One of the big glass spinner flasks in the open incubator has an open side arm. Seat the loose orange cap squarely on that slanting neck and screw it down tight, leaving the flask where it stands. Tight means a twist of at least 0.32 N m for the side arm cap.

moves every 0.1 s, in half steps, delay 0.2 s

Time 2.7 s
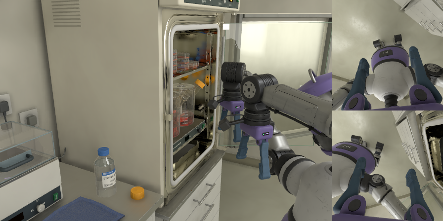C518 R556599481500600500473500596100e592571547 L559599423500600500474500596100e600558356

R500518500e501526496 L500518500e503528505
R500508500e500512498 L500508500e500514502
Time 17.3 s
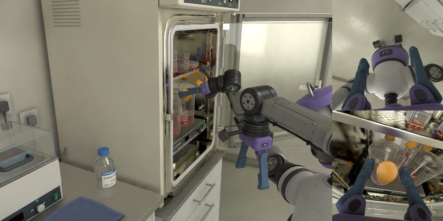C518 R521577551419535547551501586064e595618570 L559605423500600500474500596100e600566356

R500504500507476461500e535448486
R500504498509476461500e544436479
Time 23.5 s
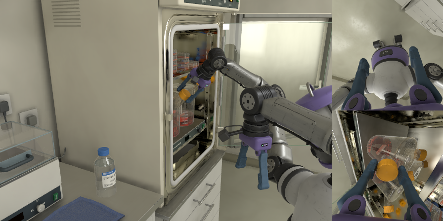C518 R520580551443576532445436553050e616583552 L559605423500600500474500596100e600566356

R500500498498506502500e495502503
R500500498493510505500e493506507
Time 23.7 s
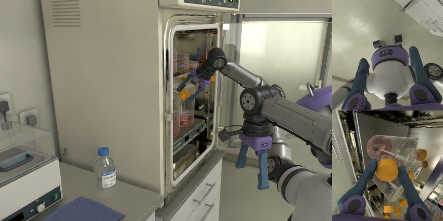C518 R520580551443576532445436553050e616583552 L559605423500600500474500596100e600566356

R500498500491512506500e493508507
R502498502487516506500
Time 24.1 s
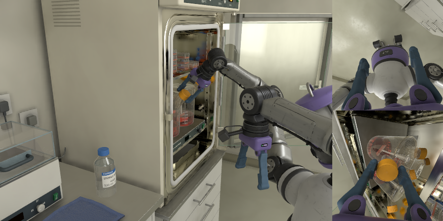C518 R520580551443575532450437560050e614584553 L559605423500600500474500596100e600566356

R502500500487516506500
R502500500487516506500
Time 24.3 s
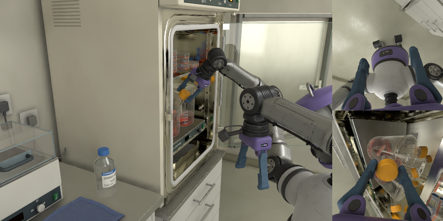C518 R520580551443575533455438564050e614584553 L559605423500600500474500596100e600566356

R502500500487514506500
R502500500487514506500
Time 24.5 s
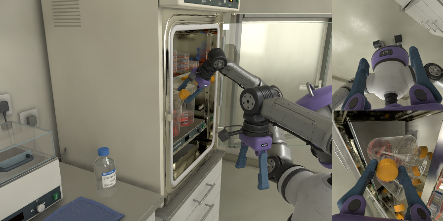C518 R520580551443575533461440569050e614584553 L559605423500600500474500596100e600566356

R500500500489512504500
R500500500491510503500
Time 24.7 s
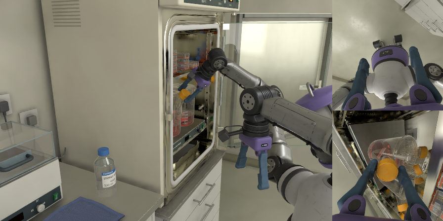C518 R520580551443575533465441573050e615584553 L559605423500600500474500596100e600566356

hold
hold
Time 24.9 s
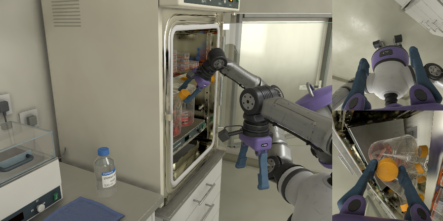C518 R520580551443575533469443576049e615584553 L559605423500600500474500596100e600566356

hold
hold
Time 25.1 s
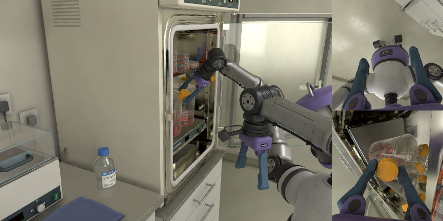C518 R520580551443575533470444577049e615584553 L559605423500600500474500596100e600566356

R502500500498502500519
hold
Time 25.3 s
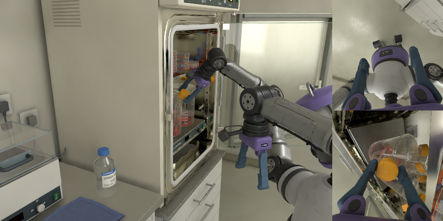C518 R520580551443575533470444577049e615584553 L559605423500600500474500596100e600566356

hold
hold
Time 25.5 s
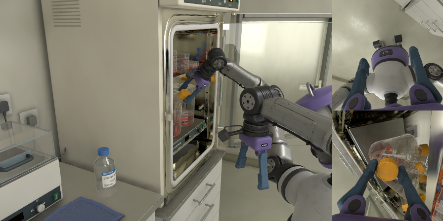C518 R520580551443576533471444578049e615584553 L559605423500600500474500596100e600566356

hold
hold
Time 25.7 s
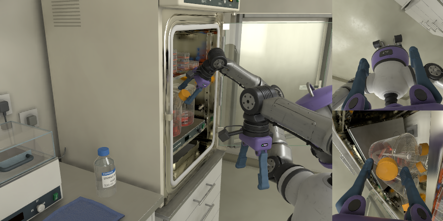C518 R520580551443576533471445578068e615584553 L559605423500600500474500596100e600566356

hold
hold
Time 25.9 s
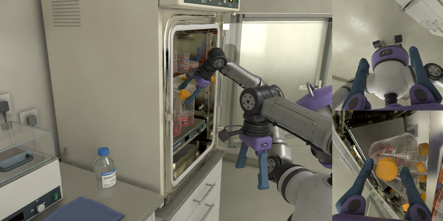C518 R520580551443576532471445578068e615584553 L559605423500600500474500596100e600566356

R498498498514500492496
R496498497527494483500
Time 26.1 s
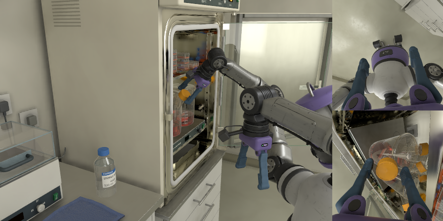C518 R520580551443576532471445578068e615584553 L559605423500600500474500596100e600566356

R497498495539468473500
R498500500547440464500
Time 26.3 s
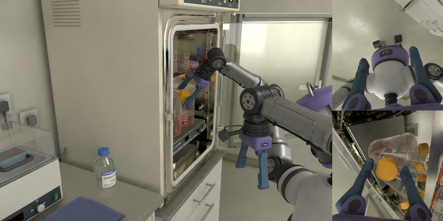C518 R520580551445576535470443576068e614582551 L559605424500600500474500596100e600566356

R500502502550428460500
R500502500550426458500
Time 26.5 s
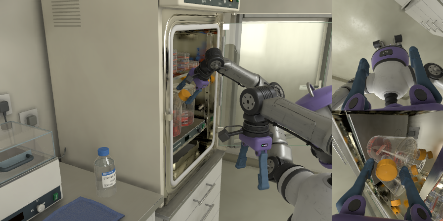C518 R520580550449576541450435557064e613580549 L559605423500600500474500596100e600566356

R500500498550424458500
R500498500550424460500
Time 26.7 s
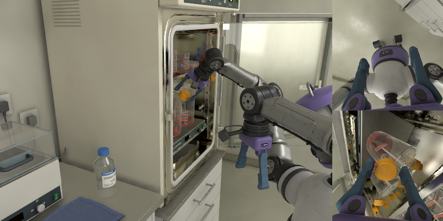C518 R520580550449576541428436528064e612581550 L559605423500600500474500596100e600566356

R502500502552426460500
R500500500552424459500
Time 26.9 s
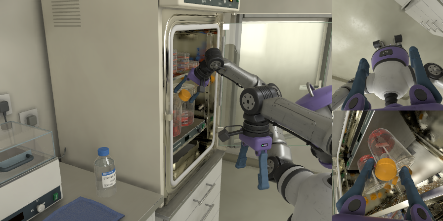C518 R520580550449576541416447494064e611581551 L559605423500600500474500596100e600566356

R500500500550424458500e488510510
R500500500550428460500
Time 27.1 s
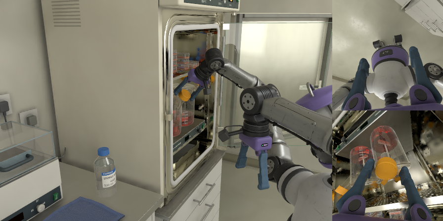C518 R520580550449575542415464461064e610582552 L559605423500600500474500596100e600566356

R500502500541440467500
R500500500531454475500
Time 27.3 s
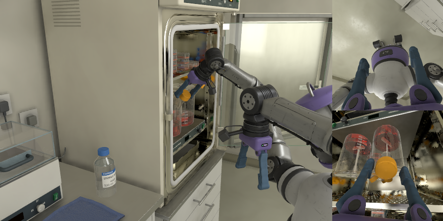C518 R520580550449576541426487434064e609583553 L559605423500600500474500596100e600566356

R500500500517474487500
R500500500
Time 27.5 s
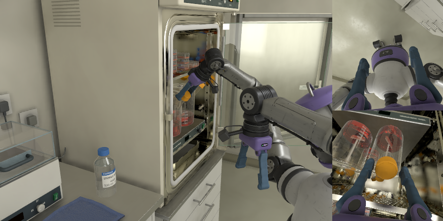C518 R520580550449576541442505419064e609584553 L559605423500600500474500596100e600566356

hold
R500500500500500500466
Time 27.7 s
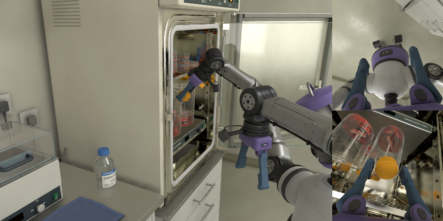C518 R520580550449575541448511415064e608584554 L559605423500600500474500596100e600566356

hold
hold
hold
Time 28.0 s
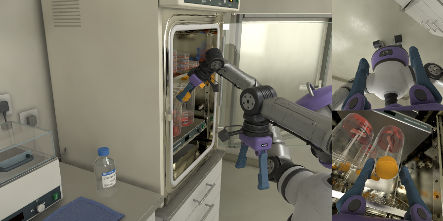C518 R520580550449575541448511415064e608584554 L559605423500600500474500596100e600566356

hold
hold
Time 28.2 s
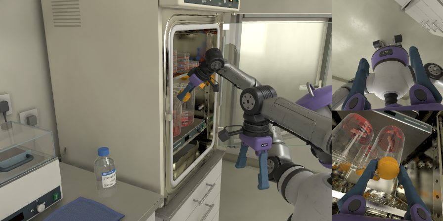C518 R520580550449575541448511415049e608584554 L559605423500600500474500596100e600566356

hold
hold
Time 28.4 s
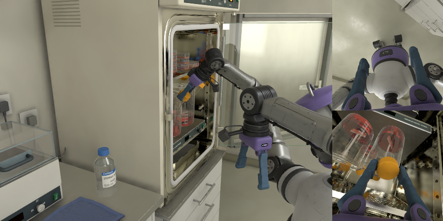C518 R520580550449575541448511415049e608584554 L559605423500600500474500596100e600566356

R500500500497506504500
R500500500493512505500
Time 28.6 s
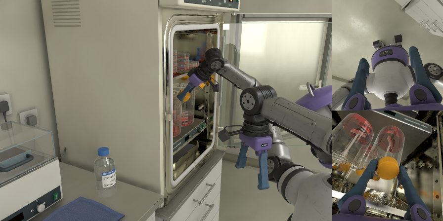C518 R520580550449575541448511415049e608584554 L559605423500600500474500596100e600566356

R500500500491514506500
R500500500488512508500
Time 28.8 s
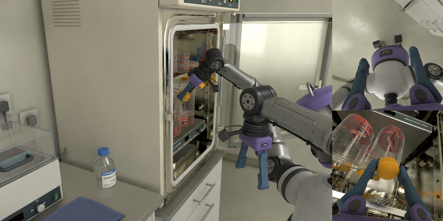C518 R520580550449575542446510416049e608584554 L559605423500600500474500596100e600566356

R500500500488512510500
R500500500488512510500
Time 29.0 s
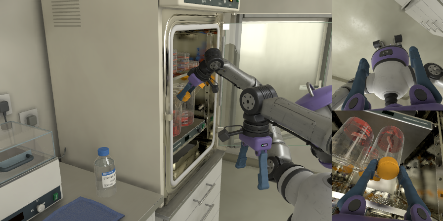C518 R520580550450575543442507419049e608583553 L559605423500600500474500596100e600566356

R500500498490510508500
R500500498493508507500
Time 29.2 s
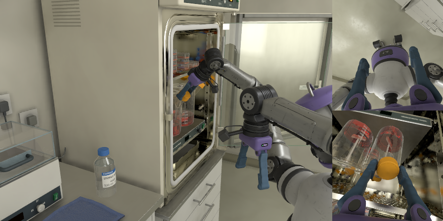C518 R520580551450576542438503422049e608583553 L559605423500600500474500596100e600566356

hold
hold
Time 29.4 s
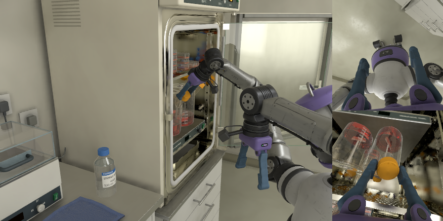C518 R520580550450576543435500424049e609583553 L559605423500600500474500596100e600566356

R498500500495500503519
hold
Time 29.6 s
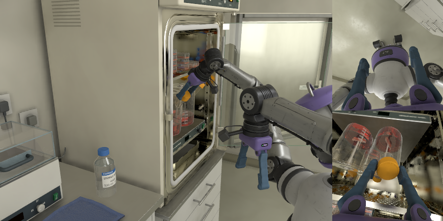C518 R520580550450576543434500425049e609583553 L559605423500600500474500596100e600566356

hold
hold
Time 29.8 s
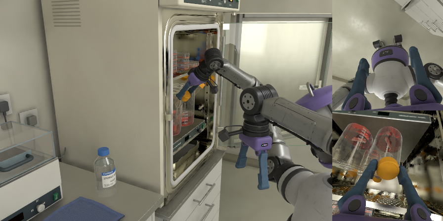C518 R520580551451576543434499425049e609583553 L559605423500600500474500596100e600566356

hold
hold
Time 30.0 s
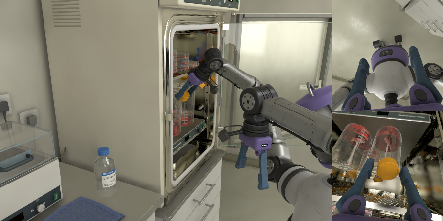C518 R520580550450576542434498425068e609583553 L559605423500600500474500596100e600566356

R500498500500500502500
hold
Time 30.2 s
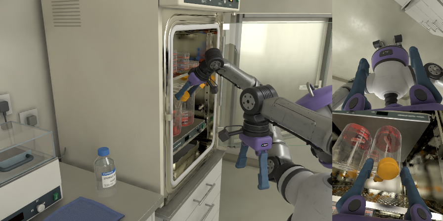C518 R520580550449576541434497425068e609583553 L559605423500600500474500596100e600566356

hold
hold
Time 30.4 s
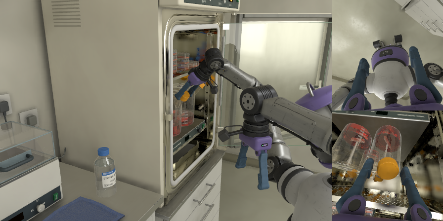C518 R520580550449575541434497425068e609584553 L559605423500600500474500596100e600566356

R505494495
R512484490
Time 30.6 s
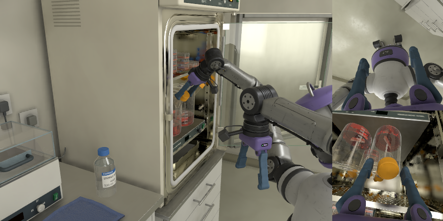C518 R520580550449575541434497425068e609584553 L559605423500600500474500596100e600566356

R521470483
R528458479
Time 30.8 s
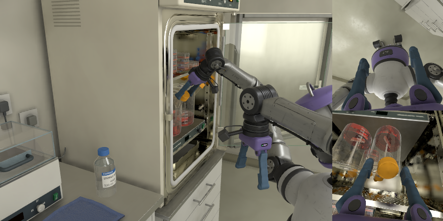C518 R521579550449575541434497425068e609583553 L559605423500600500474500596100e600566356

R536448472
R539442466
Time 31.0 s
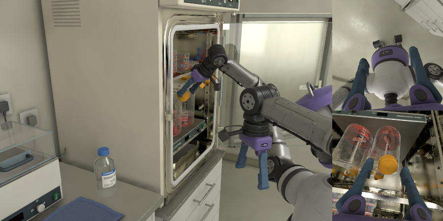C518 R522576548449575541434497425068e610582552 L559605423500600500474500596100e600566356

R541438465
R541438467
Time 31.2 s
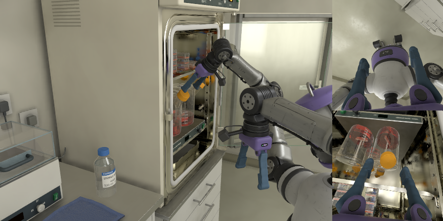C518 R527569544449575541434497425068e612579549 L559605423500600500474500596100e600566356

R536448472
R526460478
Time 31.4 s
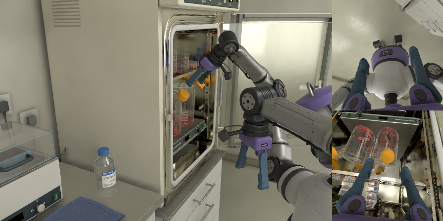C518 R532562541449575541434497425068e613575544 L559605423500600500474500596100e600566356

R517474487
R510484492
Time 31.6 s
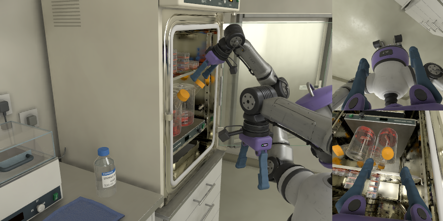C518 R535557538449575541434497425068e615572541 L559605423500600500474500596100e600566356

R507492495
hold
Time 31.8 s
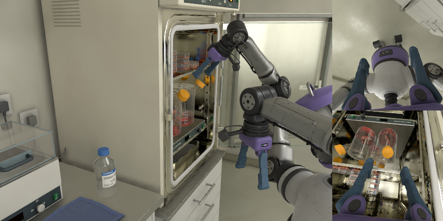C518 R537554536449575541434497425068e615570538 L559605423500600500474500596100e600566356

hold
hold
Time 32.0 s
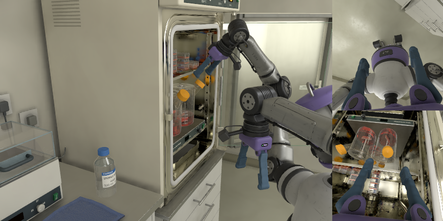C518 R538553536449575541434497425068e615570538 L559605423500600500474500596100e600566356

hold
R500500500
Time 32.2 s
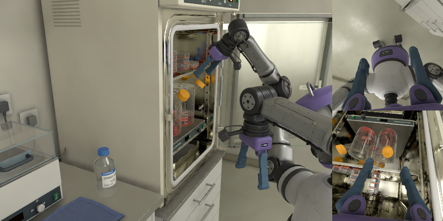C518 R538553536449575541434497425068e615570538 L559605423500600500474500596100e600566356

hold
hold
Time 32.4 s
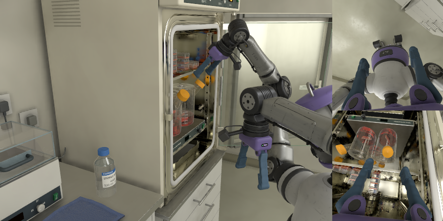C518 R538554536449575541434497425068e615570538 L559605423500600500474500596100e600566356

hold
hold
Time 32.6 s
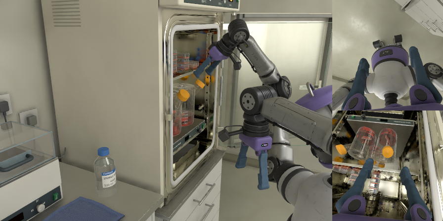C518 R538553536449575541434497425068e615570538 L559605423500600500474500596100e600566356

hold
hold
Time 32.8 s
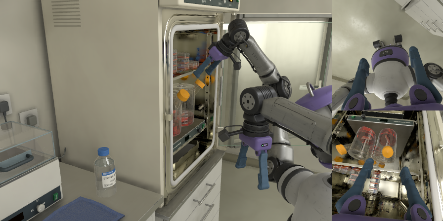C518 R538553536449575541434497425068e615570538 L559605423500600500474500596100e600566356

hold
hold
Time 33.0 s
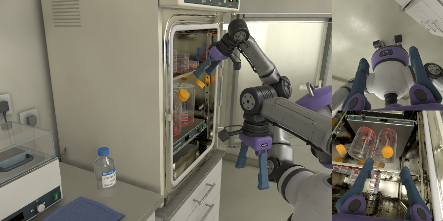C518 R538553536449575541434497425068e615570538 L559605423500600500474500596100e600566356

hold
hold
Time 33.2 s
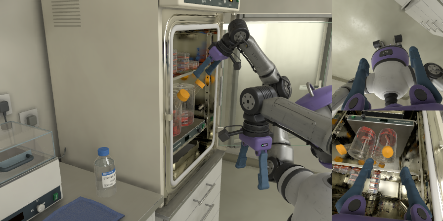C518 R538553536449575541434497425068e615570538 L559605423500600500474500596100e600566356

hold
hold
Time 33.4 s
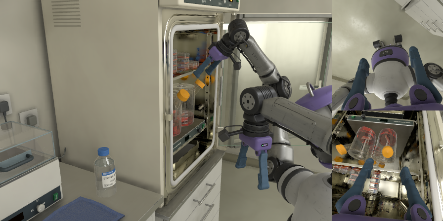C518 R538553536449575541434497425068e615570538 L559605423500600500474500596100e600566356

done
